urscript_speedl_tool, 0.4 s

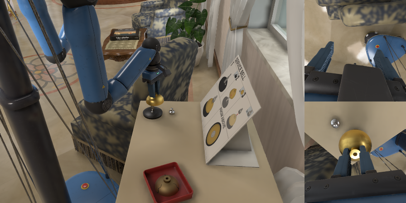R -13 612 1021, 3 100 2, -59 3 -81, 23. L -459 604 1504, 0 100 0, 67 0 -74, 94. Base. Camera 738, -2 54 84, 100 4 0

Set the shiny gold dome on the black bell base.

speedl(in_tool([-0.040, -0.012, -0.001, 0.00, 0.00, -0.07]), a=5) # right
rq_move(255) # right
speedl(in_tool([0.000, 0.000, 0.000, 0.00, 0.00, 0.00]), a=5) # left
rq_move(0) # left
set_base([0.000, 0.000, 0.000])
